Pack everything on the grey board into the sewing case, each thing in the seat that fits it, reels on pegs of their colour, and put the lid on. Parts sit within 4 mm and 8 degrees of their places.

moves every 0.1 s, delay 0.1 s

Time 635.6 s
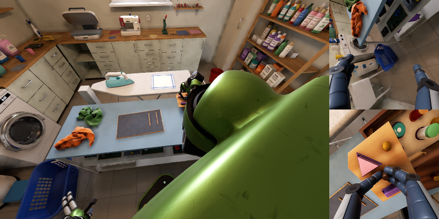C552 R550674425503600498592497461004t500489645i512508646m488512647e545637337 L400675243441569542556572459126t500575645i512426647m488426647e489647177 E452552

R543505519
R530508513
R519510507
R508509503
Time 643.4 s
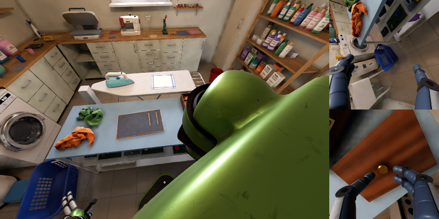C552 R593694375500600500580500440039t500472646i512528646m488527646e550652302 L400675243441569542556572459126t500575645i512426647m488426647e489647178 E452552

R496518504
R496521502500498500500t500505500i500497501m500497501
R498521501t500513500i500489501m500489501
R499519499i500488500m500489500
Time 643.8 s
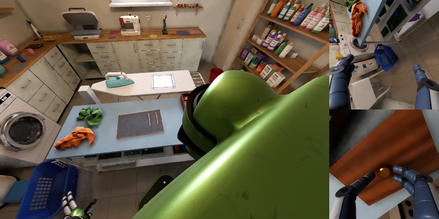C552 R592699376500600500581500442036t500474646i512527647m488526647e549652302 L400675243441569542556572459126t500575645i512426647m488426647e489647178 E452552

R500513499t500506500i500488500m500488500
Ri500493499m500499499
Rt500505498i500498499m500496499
Rt500511496i500496498m500494497
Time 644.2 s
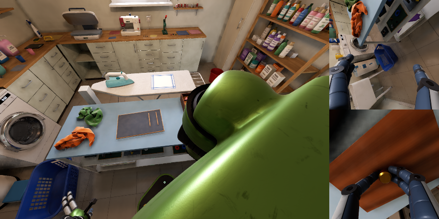C552 R592703376500600500582500442020t500481646i512517647m488519647e549652302 L400675244441569542556572459126t500575645i512426647m488426647e489647178 E452552

Rt500514494i500494497m500491497
Rt500510496i500495498m500492497
Ri500494498
Rm500491497
Rt500509497i500494498
hold
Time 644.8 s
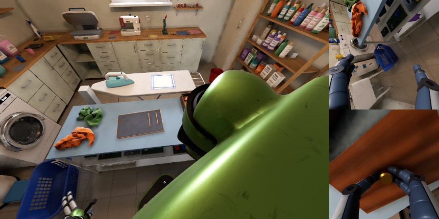C552 R592704376500600500582500442016t500484645i512516646m488518647e549652302 L400675243441569542556572459126t500575645i512426647m488426647e489647178 E452552

Ri500493498
R500497499
Rt500510496
Ri500493497m500490497
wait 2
R499486500t500511496i500493497
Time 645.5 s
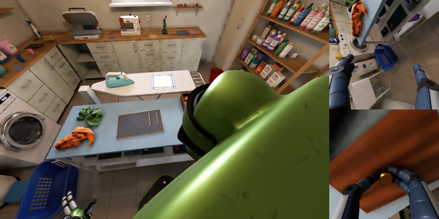C552 R592704376500600500582500442015t500485645i512516646m488518647e549652302 L400675243441569542556572459126t500575645i512426647m488426647e489647178 E452552

R499474500i500492497m500489496
R499459500
R499450500
R499444503
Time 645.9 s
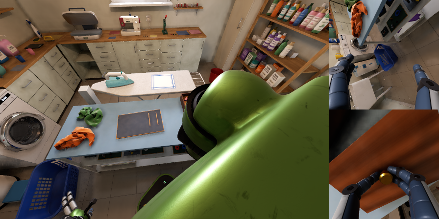C552 R592698376500600500582500442015t500485645i512516646m488518646e549652302 L400675243441569542556572459126t500575645i512426647m488426647e489647178 E452552

R498443508500499500500
R496448519500498500500
R494455530500497500500
R492466540500496501500
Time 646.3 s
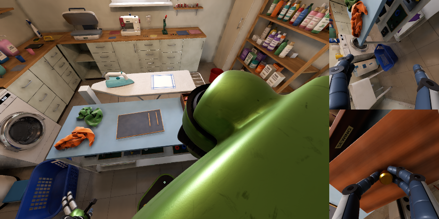C552 R592682379500600500582500443015t500485645i512516646m488518646e552650306 L400675243441569542556572459126t500575645i512426647m488426647e489647178 E452552

R491476547500495501500
R490485552500495500500
R489491554500495500500
R489495555500494500500
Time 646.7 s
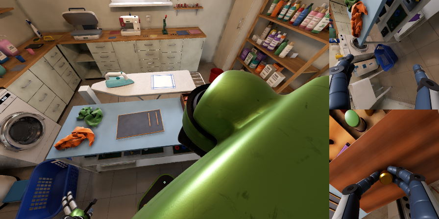C552 R589674392500600500585500447015t500485645i512516646m488518646e557646316 L400675243441569542556572459126t500575645i512426647m488426647e489647177 E452552

R489497555501494500500
R489498556501494500500
R489498556501495500500
R489499555501494500500
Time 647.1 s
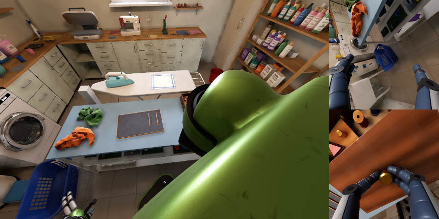C552 R586673409500600500588500452015t500485645i512516646m488518646e559639328 L400675243441569542556572459126t500575645i512426647m488426647e489647177 E452552

R490500554501495500500
R491502549501495500500
R492504543501496500500
R494507529501497500500
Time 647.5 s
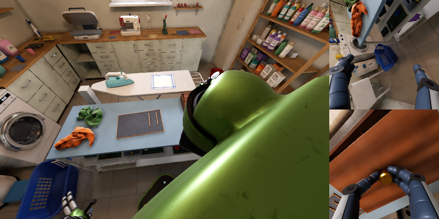C552 R583674426499600500590501457015t500485645i512516646m488518646e561628341 L399675243441569542556572459126t500575645i512426647m488426647e489647177 E452552

R496509517
R499508506
R500506501
hold
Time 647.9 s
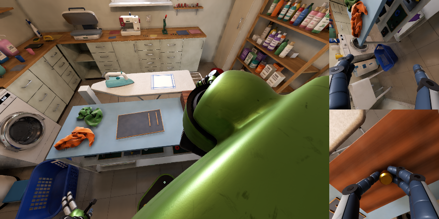C552 R582677433499600500591501459015t500485645i512516646m488518646e562622347 L399675243441569542556572459126t500575645i512426647m488426647e489647177 E452552

R500500499
hold
hold
hold
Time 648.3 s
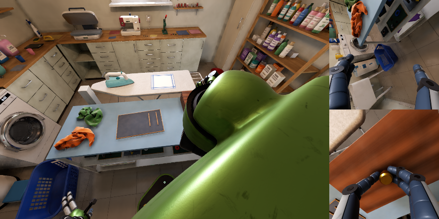C552 R582679434499600500591501459015t500485645i512516646m488518646e562622348 L399675243441569542556572459126t500575645i512426647m488426647e489647177 E452552

hold
R500498498
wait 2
R502501499501499499500
R503504501502499498500
R503507501502499498500
R502507501502499498500
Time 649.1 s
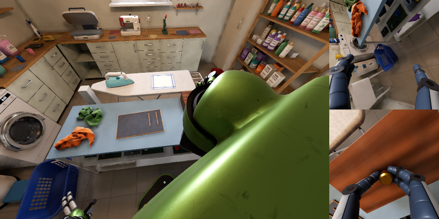C552 R582680434500600501592500460015t500485645i512516646m488518646e562622347 L399675243441569542556572459126t500575645i512426647m488426647e489647177 E452552

R500506499
R499503498
R497501496
R496499494
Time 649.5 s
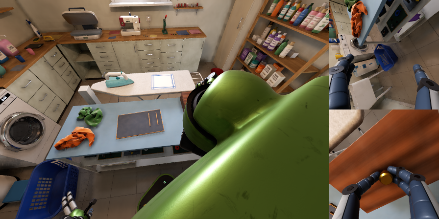C552 R582682434502600502592500460015t500485645i512516646m488518646e562622347 L399675243441569542556572459126t500575645i512426647m488426647e489647177 E452552

R495499493
R495499493
R497500494498499501500
R498501496497499502500
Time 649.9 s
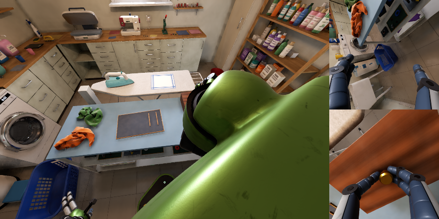C552 R581682433502600503592500461015t500485645i512516646m488518646e561624346 L399675243441569542556572459126t500575645i512426647m488426647e489647177 E452552

R499503496
R499503497497501502500
R499502497498502501500
R500501497
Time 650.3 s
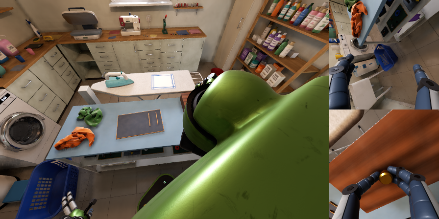C552 R581683433500600500592500461015t500485645i512516646m488517646e561623347 L399675243441569542556572459126t500575645i512426647m488426647e489647177 E452552

R500500498
R501501499499500500500t500508497i500494498m500492497
Rt500503499i500498499m500497499
Rt500499500i500501500m500501500
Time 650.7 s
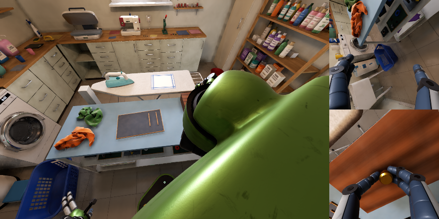C552 R581684433499600499592500460015t500485645i512516646m488517646e562622348 L399676243441569542556572459126t500575645i512426647m488426647e489647177 E452552

R501500498500500500500t500497500i500502500m500502500
Rt500496500i500504500m500503500
Rt500495500i500505500m500505500
hold
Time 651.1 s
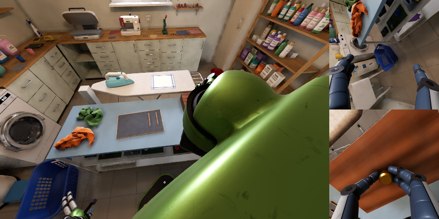C552 R582684434499600499592500460019t500482645i512518646m488519646e562621349 L400676243441569542556572459126t500575645i512426647m488426647e489647177 E452552

Rt500496500i500504500m500505500
Ri500504500
Rt500498501
Rm500502501
Rt500497501i500502501m500501501
Rt500501500i500499500m500499500
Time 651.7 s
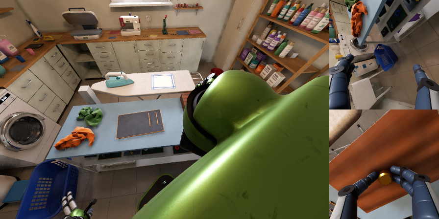C552 R582684433499600499592500460028t500479645i512523646m488524646e562621349 L400675243441569542556572459126t500575645i512426647m488426647e489647178 E452552

Rt500505498i500495499m500495499
Rt500507498i500494499m500494499
R500498499m500495499
R500490499t500498500i500502500m500502500
R500479499t500487501i500513501m500512501
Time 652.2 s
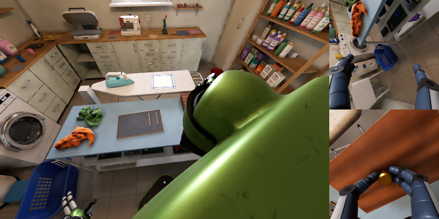C552 R582684433499600499592500460020t500482644i512519645m488520645e562621348 L400675243441569542556572459126t500575645i512426647m488426647e489647177 E452552

R500465497t500480502i500519502m500518502
R499456494t500482501m500515501
R496452485501500500500
R492452476502500499500t500495500i500504500
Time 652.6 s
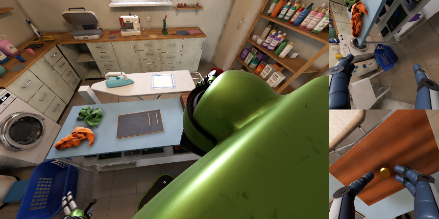C552 R581674433500600499592500460054t500464645i512535647m488535647e562623347 L399675243441569542556572459126t500575645i512426647m488426647e489647177 E452552

R489458465503500499500
R487466458503500499500m500501500
R487475459503500499500
R490483466
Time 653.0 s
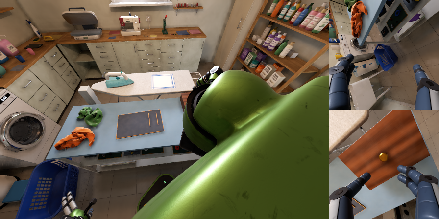C552 R578662424501600503592500460060t500461645i512538647m488538647e559632339 L400675243441569542556572459126t500575645i512426647m488426647e489647177 E452552

R493490478
hold
hold
hold
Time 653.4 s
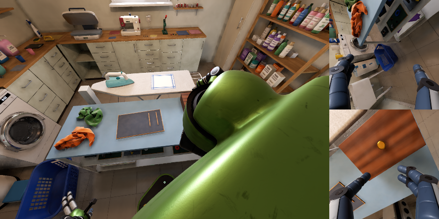C552 R576659417501600504592500460060t500461645i512538647m488538647e557635336 L400675243441569542556572459126t500575645i512426647m488426647e489647178 E452552

R500499498
hold
hold
hold
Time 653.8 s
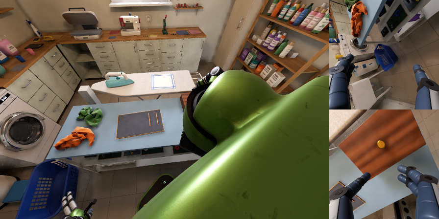C552 R576659417501600504592500460060t500461645i512538647m488538647e557635335 L400675243441569542556572459126t500575645i512426647m488426647e489647177 E452552

hold
hold
hold
hold
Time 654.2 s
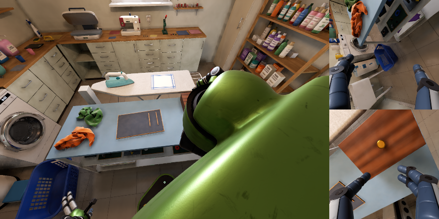C552 R576659417501600504592500460060t500461645i512538647m488538647e557635335 L400675243441569542556572459126t500575645i512426647m488426647e489647177 E452552

done
